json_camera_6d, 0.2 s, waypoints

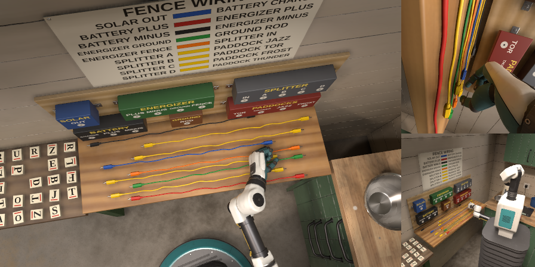R 257 79 1288, 78 -29 55, -48 -85 23, 12, tips 15 28 124, 15 65 126, 6 44 75, -10 40 66, -21 39 59. Base. Camera 1293, 0 -27 -96
{"arm": {"position": [0.257, 0.079, 1.288], "rotation": [-0.400, 0.446, 0.801, -0.481, -0.846, 0.231], "gripper": 0.012, "thumb": [0.015, 0.028, 0.124], "index": [0.015, 0.065, 0.126], "middle": [0.006, 0.044, 0.075], "ring": [-0.010, 0.040, 0.066], "little": [-0.021, 0.039, 0.059]}, "base": [0.000, 0.000, 0.000]}

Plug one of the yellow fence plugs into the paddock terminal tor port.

{"arm": {"position": [0.257, 0.084, 1.301], "rotation": [-0.399, 0.446, 0.801, -0.482, -0.845, 0.231], "gripper": 0.012, "thumb": [0.015, 0.028, 0.124], "index": [0.014, 0.066, 0.126], "middle": [0.006, 0.044, 0.075], "ring": [-0.010, 0.040, 0.065], "little": [-0.021, 0.039, 0.059]}, "base": [0.000, 0.000, 0.000]}
